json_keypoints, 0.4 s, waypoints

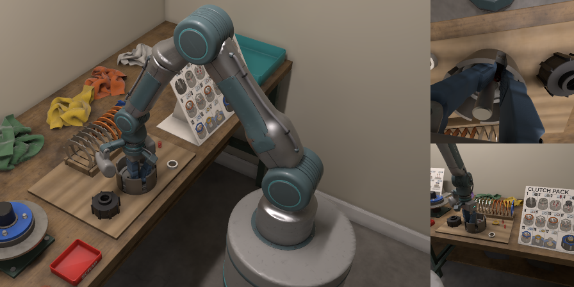R 479 157 49, 0 1 -100, 14 99 1, 12. Base. Camera -407 745 1108, 52 -55 -65, -69 -72 5
{"arm": {"points": [478.8, 156.8, 169.0, 476.5, 141.5, 48.9, 481.0, 173.2, 49.1]}, "base": [0.0, 0.0, 0.000]}

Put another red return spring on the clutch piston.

{"arm": {"points": [478.7, 156.7, 168.9, 475.4, 134.1, 48.8, 482.0, 180.6, 49.1]}}
